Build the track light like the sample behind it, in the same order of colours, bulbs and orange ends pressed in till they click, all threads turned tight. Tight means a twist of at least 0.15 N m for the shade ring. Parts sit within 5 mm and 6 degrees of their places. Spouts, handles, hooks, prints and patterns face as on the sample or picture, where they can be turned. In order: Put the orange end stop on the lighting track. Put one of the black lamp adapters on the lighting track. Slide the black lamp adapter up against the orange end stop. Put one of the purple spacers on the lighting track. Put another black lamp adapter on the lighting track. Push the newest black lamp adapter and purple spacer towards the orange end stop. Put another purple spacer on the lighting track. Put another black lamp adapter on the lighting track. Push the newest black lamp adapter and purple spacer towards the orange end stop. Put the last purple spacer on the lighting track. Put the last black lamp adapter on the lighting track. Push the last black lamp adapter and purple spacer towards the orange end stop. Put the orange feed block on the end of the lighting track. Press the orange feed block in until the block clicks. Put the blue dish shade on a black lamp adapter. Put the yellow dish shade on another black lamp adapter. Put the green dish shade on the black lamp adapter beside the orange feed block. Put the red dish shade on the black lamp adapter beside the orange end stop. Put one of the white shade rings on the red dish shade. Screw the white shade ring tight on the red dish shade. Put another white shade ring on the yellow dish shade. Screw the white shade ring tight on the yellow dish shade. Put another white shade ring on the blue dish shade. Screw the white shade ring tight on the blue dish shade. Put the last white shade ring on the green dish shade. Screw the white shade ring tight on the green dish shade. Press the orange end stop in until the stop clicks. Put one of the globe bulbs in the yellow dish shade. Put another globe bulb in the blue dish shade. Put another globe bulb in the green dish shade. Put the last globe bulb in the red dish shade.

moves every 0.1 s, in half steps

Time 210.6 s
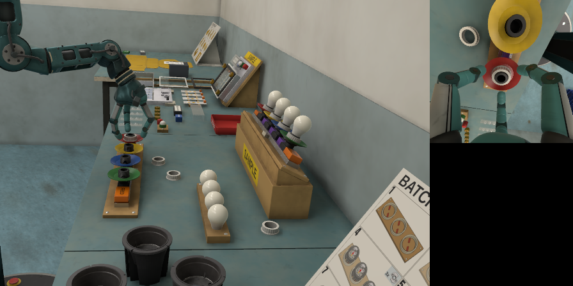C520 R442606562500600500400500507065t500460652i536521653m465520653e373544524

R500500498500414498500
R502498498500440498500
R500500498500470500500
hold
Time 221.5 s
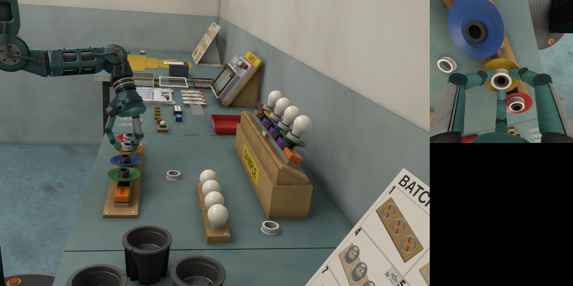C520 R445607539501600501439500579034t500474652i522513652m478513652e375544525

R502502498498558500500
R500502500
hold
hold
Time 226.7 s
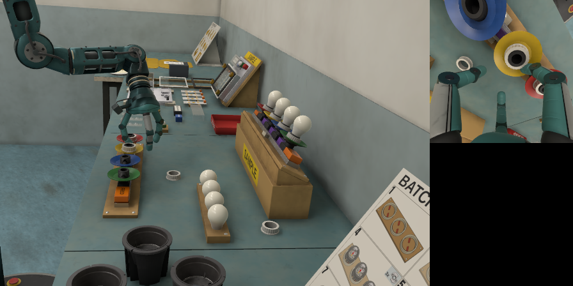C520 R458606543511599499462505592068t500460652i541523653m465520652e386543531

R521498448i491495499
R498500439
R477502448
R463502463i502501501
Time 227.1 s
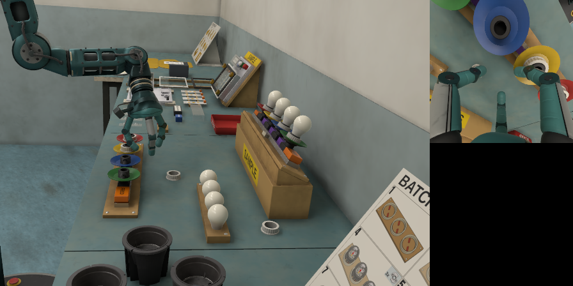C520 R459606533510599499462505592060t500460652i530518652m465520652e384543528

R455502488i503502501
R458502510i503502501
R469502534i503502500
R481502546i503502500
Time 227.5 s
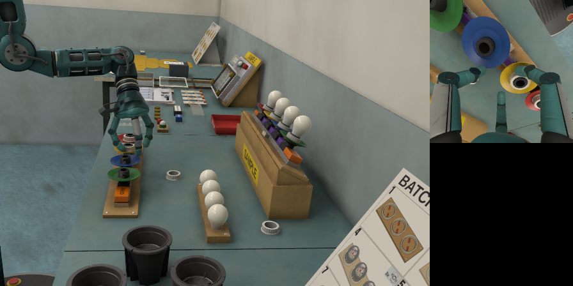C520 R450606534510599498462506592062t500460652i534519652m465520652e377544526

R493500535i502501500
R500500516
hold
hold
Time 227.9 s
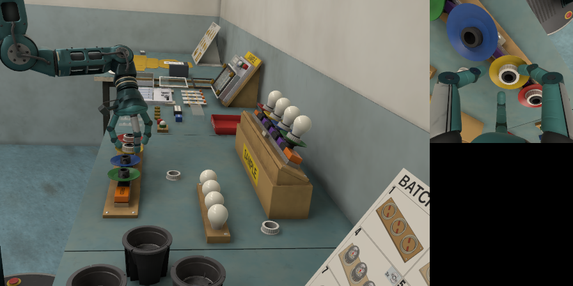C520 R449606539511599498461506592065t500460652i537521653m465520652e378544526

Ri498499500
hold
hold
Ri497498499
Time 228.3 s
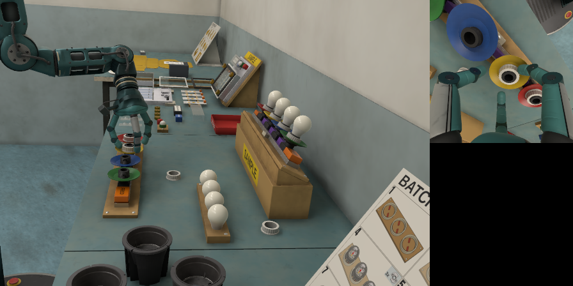C520 R449606539511599499462505592065t500460652i537521653m465520652e378544526

hold
hold
R510500516
R518500529i496498500
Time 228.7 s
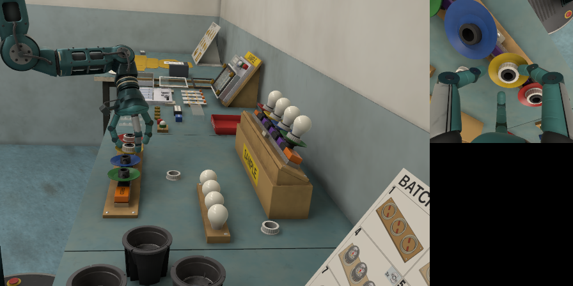C520 R450606540510599499462505592065t500460652i537521652m465520652e379544527

R530498530
R538498519
R544498504i493496499
R542498488i491495498
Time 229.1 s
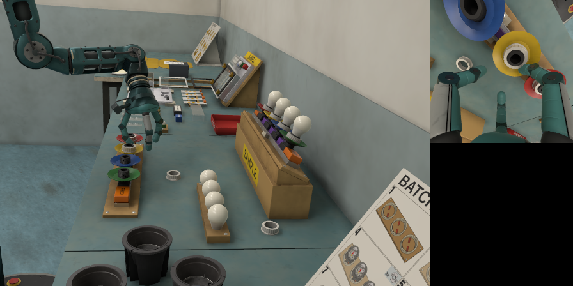C520 R458606544511599499462505592065t500460652i537521653m465520652e386543530

R532500470
R520500458i494497499
R502500454i498499500
R488500456i503501501
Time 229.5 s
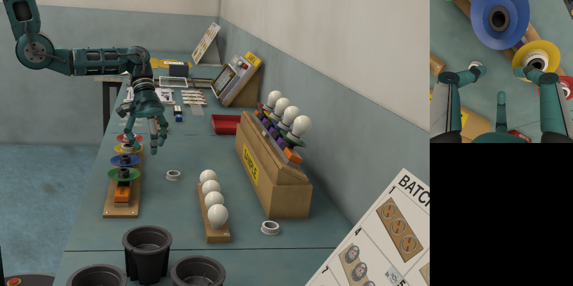C520 R461606535510599499462505592059t500460652i530517651m465520652e387543529

R475500464i505503501
R467500473
R463500489
R463502503
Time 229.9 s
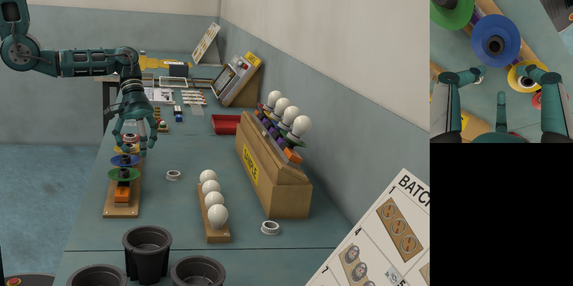C520 R454606531511599499462505592063t500460652i534520652m465520652e380544526

R469498508
R475492509500496502500
R477494521499478508500
R477500531498456514500
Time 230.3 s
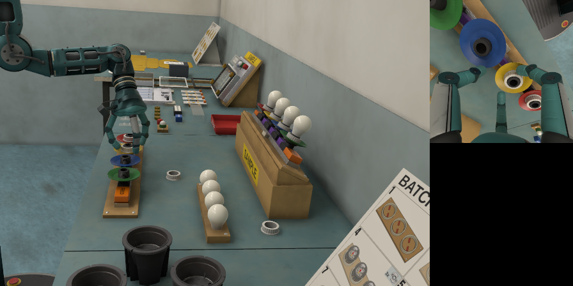C520 R448605535507600499452504587063t500460652i535520652m465520652e375544525

R481502532498434514500
R485502524498420512500
R492500513499412506500
R497500504500410502500
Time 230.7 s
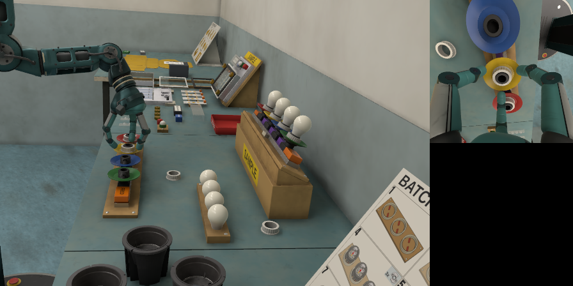C520 R445606539500600500411500545063t500460652i535520652m465520652e370544522

R498500498500410500500
R498500498500416500500
R502500500500444498500
R502500500500474500500
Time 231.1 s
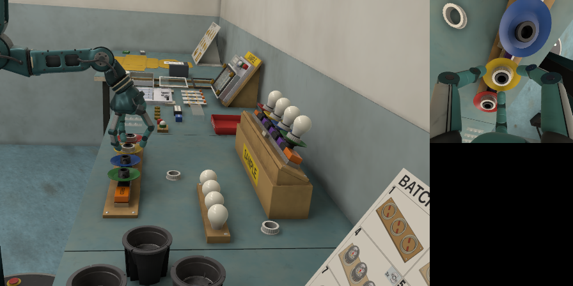C520 R445606539501600500400501497063t500460652i535520652m465520652e364544521

R500500500500492500500
hold
hold
hold
hold
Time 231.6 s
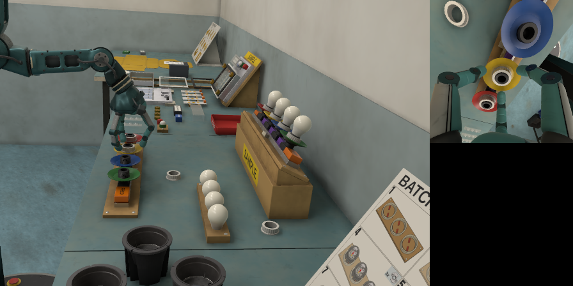C520 R445605539501600500400501496063t500460652i535520652m465520652e364544521

R502502500501534492500
R504502501502568484500
R504500501502582486500
R504500501505582493500
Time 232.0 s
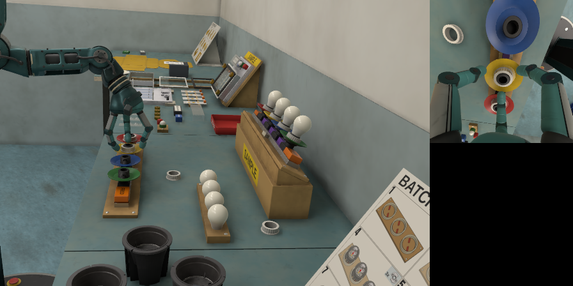C520 R446606539508600499406508534063t500460652i535520652m465520652e364544520

R504498501506582497500
R502500500508584499500
R502500502508584501500
R502500500506578501500
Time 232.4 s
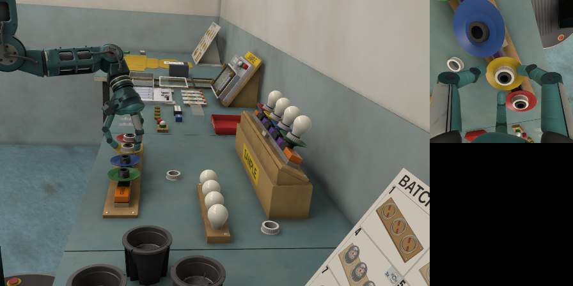C520 R446606539509600499443506582063t500460652i535520652m465520652e372544524

R506502499502548498500
R510504499501518496500
R512504498
R516500500
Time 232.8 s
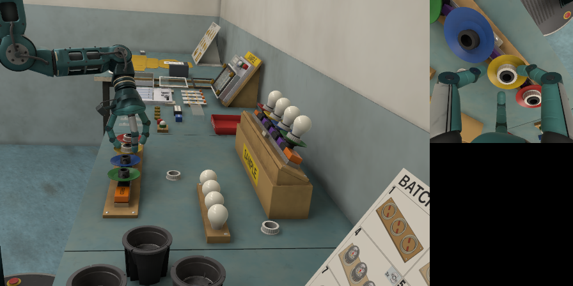C520 R448606539511599498462506592063t500460652i535520652m465520652e377544526

R516500512
R518500527
R524500528
R531500521
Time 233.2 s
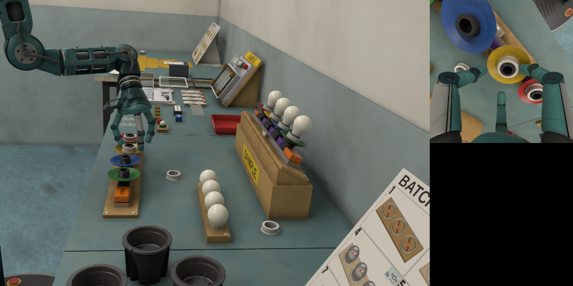C520 R452606542510599498462506592066t500460652i538522653m465520652e382544529

R535498509i496498499
R537498497i494497499
R532498484i493496499
R530498474i491495499
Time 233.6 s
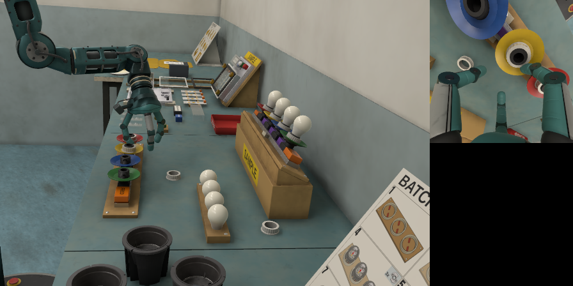C520 R459606543510599499462505592068t500460652i541524653m465520652e387543531

R528494472i489493499
R525492479i486492498
R499496510
R469500536i501501500
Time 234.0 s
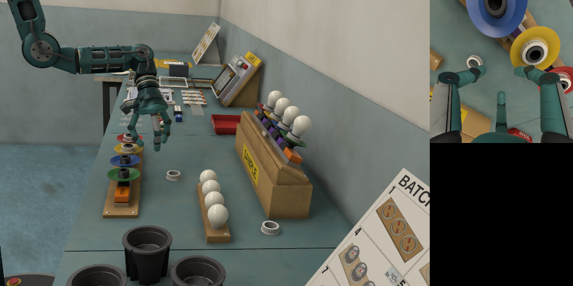C520 R462605541510599499462505592060t500460652i530517651m465520652e390542531

R443502530i504502501
R434500509500496500500i505503501
R444502484499480506500
R458502470500458514500
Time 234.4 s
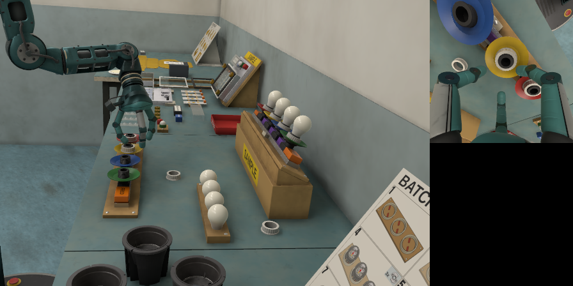C520 R450605544509600498457505590063t500460652i534520652m465520652e380544528

R472502468500438516500
R481502475498424512500
R489502488497418506500
R494500497498418502500
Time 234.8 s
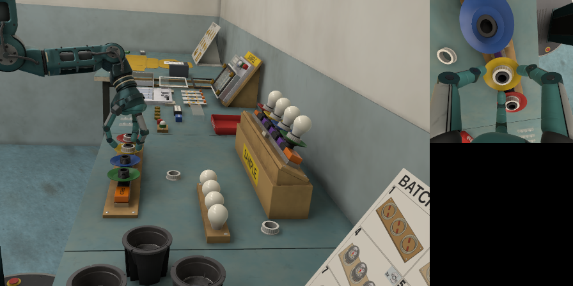C520 R445606539500600500417500556063t500460652i535520652m465520652e370544523

R498498500500418500500
R500498498500422498500
R501500496500446498500
R500500498500474500500
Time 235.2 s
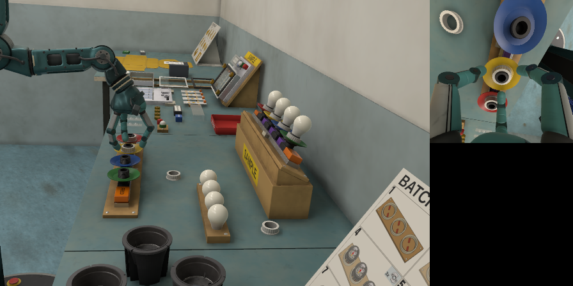C520 R445605539501600500400501508063t500460652i535520652m465520652e364544521

hold
R500500500
hold
hold
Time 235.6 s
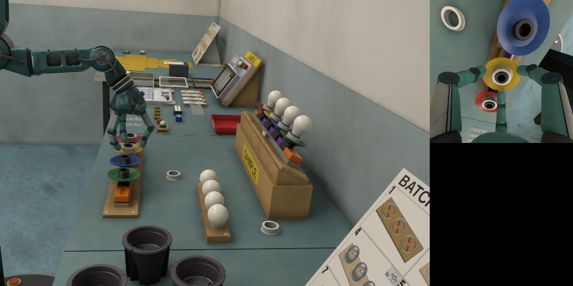C520 R445605539500600500400500504063t500460652i535520652m465520652e364544521

hold
R500504500t500505500i495497500m505497500
R500508500t500510500i491495500m509495500
R500508500t500511500i490494500m510494500
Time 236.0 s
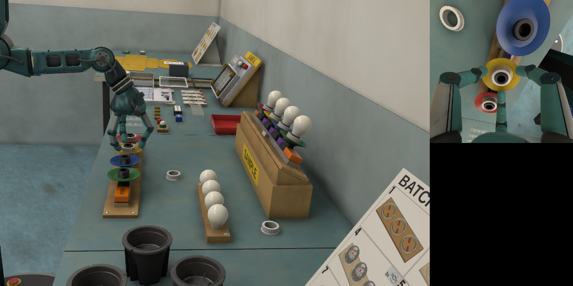C520 R445606539500600500400500504055t500465652i531518652m469518652e364544521

R500508500t500511500i490494500m510494500
R500506500t500511500i490494500m510494500
R500504500t500506500i495497500m505497500
Rt500504498i493496497m506496497
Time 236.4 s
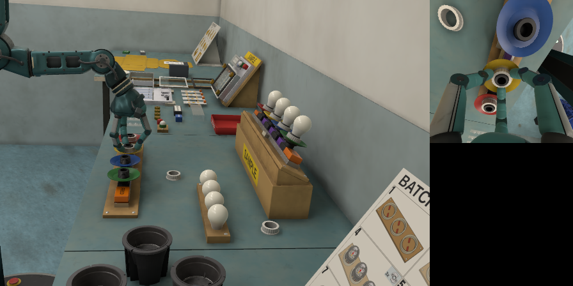C520 R445607539500600500400500504035t500475653i523513653m477513653e364544521

R500504500t500510494i484491491m515491491
Rt500517491i476486486m523487486
R500502500500504500500i478487487
R500500500500524500500m521488488
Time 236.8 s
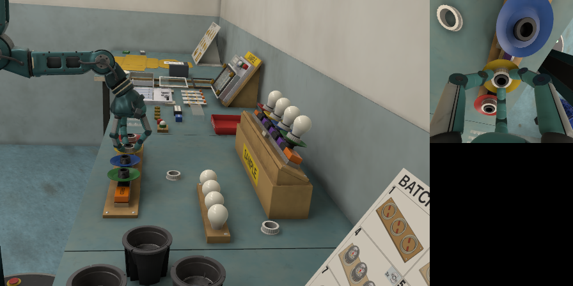C520 R445608539500600500400500505033t500475651i522512652m479512651e364544521

R500500500500546500500
R500500500500558500500
R500500500500560500500
R500500500500562500500
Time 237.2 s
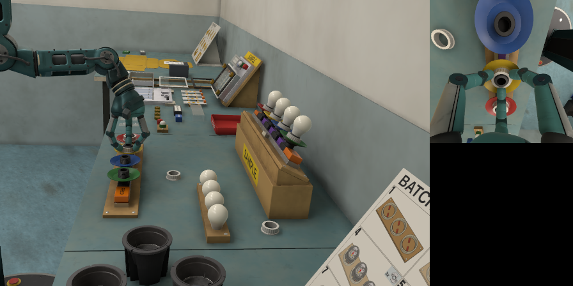C520 R445608539500600500409500541033t500475651i521512651m479512651e368544522

R500500500500560500500
R502500500500546500500
R500500500500490500500
R500500500500474500500
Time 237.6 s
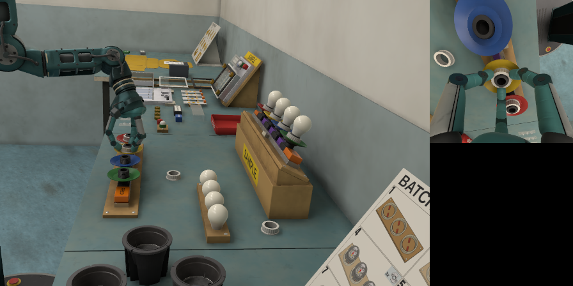C520 R445608539500600500419500559033t500475651i521512651m479512651e370544523

hold
hold
hold
R500500500500522500500
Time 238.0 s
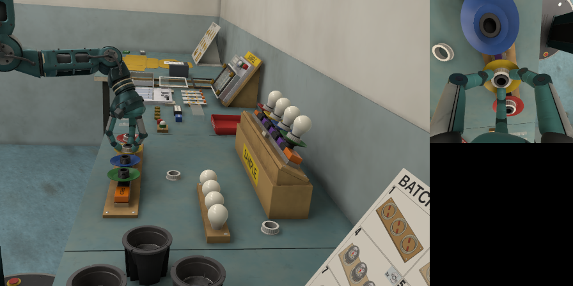C520 R445608539500600500416501555033t500475651i521512651m479512651e370544522

R500498502500542500500
R500498502500552502500
R500500500500498500500
hold
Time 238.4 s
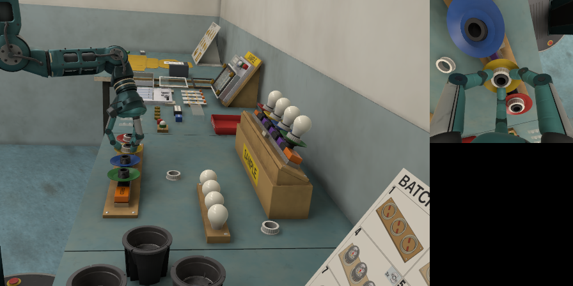C520 R445608539500600500427500569033t500475651i522513651m479512651e372544524

hold
Ri479487489m520488490
hold
Rt500516493i481488490m518489490
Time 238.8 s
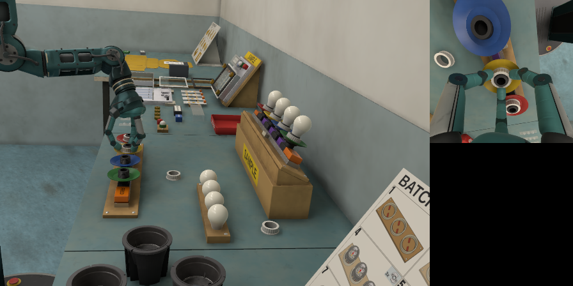C520 R445608539501600500424501565033t500475651i521512651m479512651e372544523

Rt500507497i491494496m508495496
R500500500500502500500t500499500i500500501m500500501
Rt500499500i501500500m499500500
R500500500500502500500t500498500i501501500m499501500
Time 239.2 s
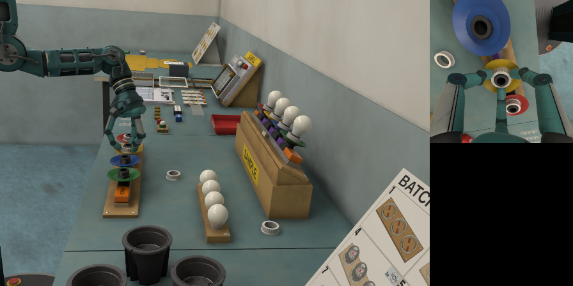C520 R445608539501600500425501566036t500473652i523513652m478513652e372544523

Rt500498500i502501499m499501499
R500500500500502500500t500497500i503502500m497502500
R500488500t500492500i508505500m491505500
R500470500t500492501m492505501
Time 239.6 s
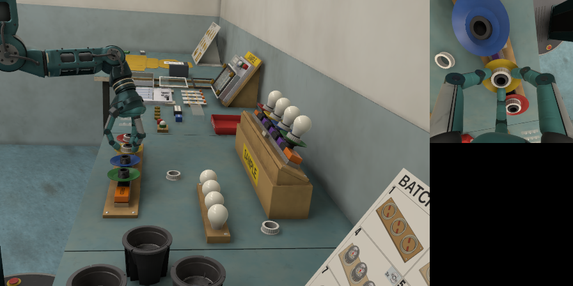C520 R445607539501600500425501567044t500469652i526515652m474515652e372544523

R515462496i506503501
R535466493500498500500
R568484487500496500500
R598508481500494502500
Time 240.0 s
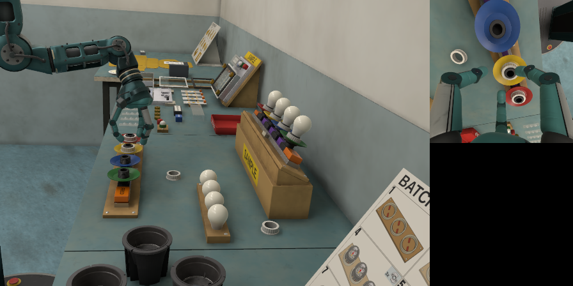C520 R452601537501600500424501566057t500463652i532518652m468518652e377544525

R613528471500494502500
R614538463500494500500
R594548463500494498500
R565554467500496498500
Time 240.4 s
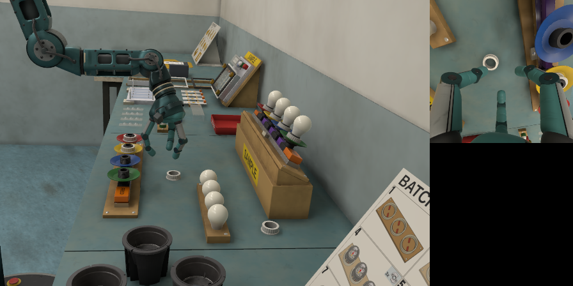C520 R475608530499600500422499562057t500463653i532518653m468518652e397540528

R533548478500498498500
R511532491
R500516498
hold
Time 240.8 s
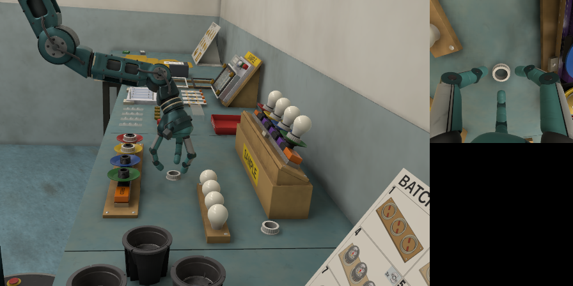C520 R479615527500600500421500561057t500463653i532518653m468518652e403538528

hold
hold
hold
R502514502500498500500
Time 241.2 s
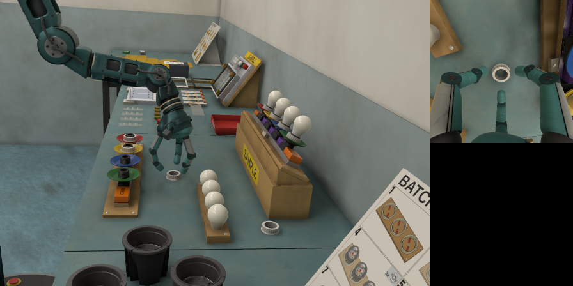C520 R479616527500600500421500561057t500463653i532518653m468518652e403538528

R502526502
R502530502
R500526500
R500516500
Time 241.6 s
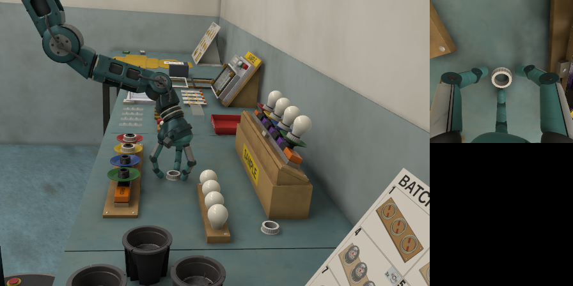C520 R480622528500600500420500561057t500463653i532518653m468518652e406537529

hold
hold
hold
Rt500503500i497499500m502499500
Rt500508500i493496500m507496500
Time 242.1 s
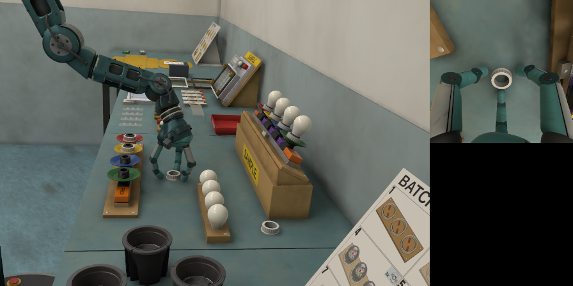C520 R480622528500600500421500561056t500464653i532518653m469518652e406537529

Rt500512500i490494500m510494500
Rt500512500i489494500m510494500
Rt500512500i489494500m510494500
Rt500502499i497498499m502499499
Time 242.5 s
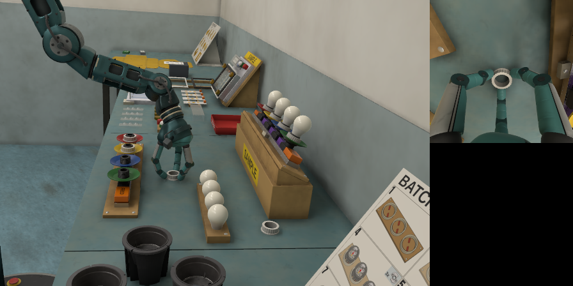C520 R480622528500600500421500561036t500475653i523513653m477513653e406537529

Rt500504497i493496496m506496496
Rt500505496i492495495m508495495
R502498500
R500486500m507496498
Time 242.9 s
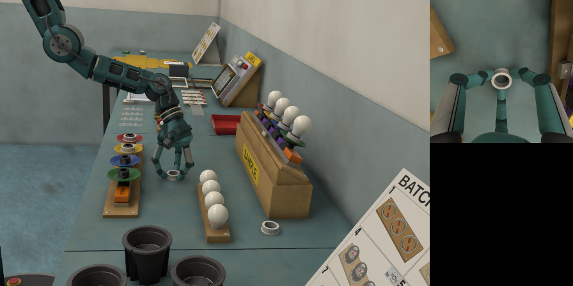C520 R480622528500600500421500561035t500475652i523513652m478513652e406537529

R498470498i493496497
R497446490
R491430479
R464430471
